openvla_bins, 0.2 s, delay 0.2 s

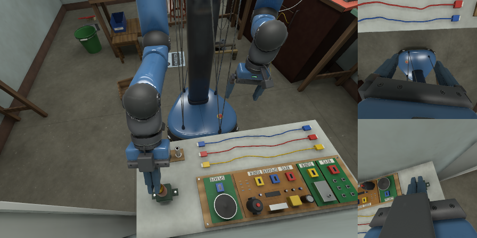R -63 172 413, 6 94 33, -100 5 5, 6. L 238 -91 612, -3 59 81, -100 -9 3, 94. Base. Camera 637, -7 -52 -85

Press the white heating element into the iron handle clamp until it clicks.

128 130 131 128 128 128 0 128 128 128 128 128 128 255 128 128 128
